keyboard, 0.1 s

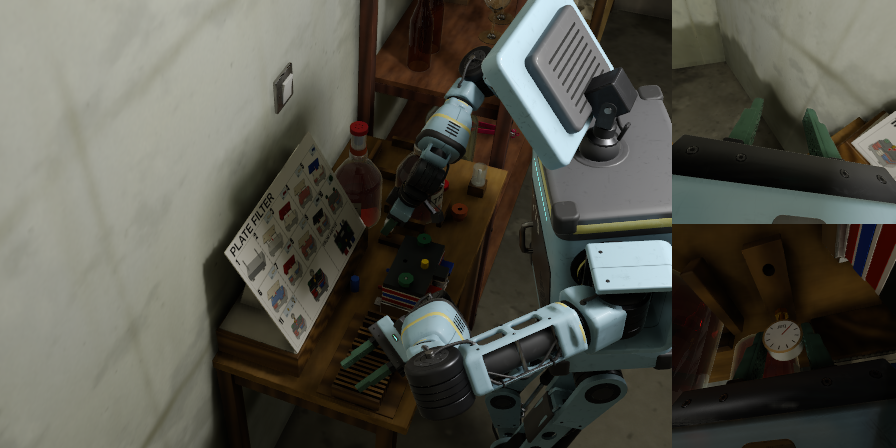R 135 1482 1485, -37 92 16, -38 1 -92, 42. L 36 1354 936, -82 38 -43, -47 0 88, 50. Base. Camera 1544, 0 71 71, 100 0 0

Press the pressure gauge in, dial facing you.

R> a1 r10 s2 x10
